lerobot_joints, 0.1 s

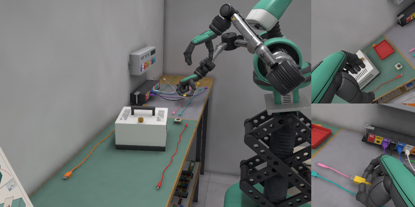R joints 105 46 -110 124 -140 50 -70, 485 -11 52, 0 45 -89, 100 -2 0, 3, tips 18 34 106, 18 58 109, 7 45 63, -10 43 56, -22 42 50. L joints -30 84 85 131 94 -96 36, 373 332 308, 0 0 -100, -100 0 0, 61, tips 15 -9 125, 21 -85 126, 4 -85 125, -12 -86 122, -27 -87 110. Torso joints 193. Base. Camera 218 1621 538, 24 -92 -30, -97 -26 1
{"right_j1.pos": 105.2, "right_j2.pos": 46.3, "right_j3.pos": -110.4, "right_j4.pos": 124.0, "right_j5.pos": -140.3, "right_j6.pos": 49.7, "right_j7.pos": -70.1, "right_grip.pos": 3, "right_thumb_x.pos": 17.7, "right_thumb_y.pos": 33.5, "right_thumb_z.pos": 106.2, "right_index_x.pos": 18.2, "right_index_y.pos": 58.3, "right_index_z.pos": 108.6, "right_middle_x.pos": 6.7, "right_middle_y.pos": 45.0, "right_middle_z.pos": 62.6, "right_ring_x.pos": -10.4, "right_ring_y.pos": 43.1, "right_ring_z.pos": 55.7, "right_little_x.pos": -21.8, "right_little_y.pos": 42.1, "right_little_z.pos": 50.4, "left_j1.pos": -30.4, "left_j2.pos": 84.3, "left_j3.pos": 85.3, "left_j4.pos": 131.5, "left_j5.pos": 93.8, "left_j6.pos": -96.0, "left_j7.pos": 36.0, "left_grip.pos": 63, "left_thumb_x.pos": 15.3, "left_thumb_y.pos": -9.3, "left_thumb_z.pos": 124.5, "left_index_x.pos": 20.9, "left_index_y.pos": -84.9, "left_index_z.pos": 125.6, "left_middle_x.pos": 4.1, "left_middle_y.pos": -84.7, "left_middle_z.pos": 125.3, "left_ring_x.pos": -12.4, "left_ring_y.pos": -85.6, "left_ring_z.pos": 121.6, "left_little_x.pos": -27.0, "left_little_y.pos": -87.1, "left_little_z.pos": 109.5, "t1.pos": 192.9, "forward.pos": 0.0, "left.pos": 0.0, "turn_left.pos": 0.0}

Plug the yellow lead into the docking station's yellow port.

{"right_j1.pos": 105.1, "right_j2.pos": 46.0, "right_j3.pos": -110.4, "right_j4.pos": 123.3, "right_j5.pos": -140.0, "right_j6.pos": 49.3, "right_j7.pos": -70.4, "right_grip.pos": 0, "right_thumb_x.pos": 18.0, "right_thumb_y.pos": 39.4, "right_thumb_z.pos": 103.7, "right_index_x.pos": 19.4, "right_index_y.pos": 51.3, "right_index_z.pos": 105.0, "right_middle_x.pos": 6.7, "right_middle_y.pos": 45.0, "right_middle_z.pos": 62.5, "right_ring_x.pos": -10.6, "right_ring_y.pos": 43.4, "right_ring_z.pos": 55.6, "right_little_x.pos": -21.4, "right_little_y.pos": 42.1, "right_little_z.pos": 50.4, "left_j1.pos": -30.7, "left_j2.pos": 84.8, "left_j3.pos": 84.9, "left_j4.pos": 131.0, "left_j5.pos": 93.5, "left_j6.pos": -95.6, "left_j7.pos": 36.0, "left_grip.pos": 63, "left_thumb_x.pos": 15.4, "left_thumb_y.pos": -8.9, "left_thumb_z.pos": 124.5, "left_index_x.pos": 20.9, "left_index_y.pos": -84.4, "left_index_z.pos": 125.6, "left_middle_x.pos": 4.1, "left_middle_y.pos": -84.4, "left_middle_z.pos": 125.3, "left_ring_x.pos": -12.4, "left_ring_y.pos": -85.8, "left_ring_z.pos": 121.6, "left_little_x.pos": -27.0, "left_little_y.pos": -87.2, "left_little_z.pos": 109.5, "t1.pos": 192.9, "forward.pos": 6.2, "left.pos": 0.0, "turn_left.pos": 0.0}
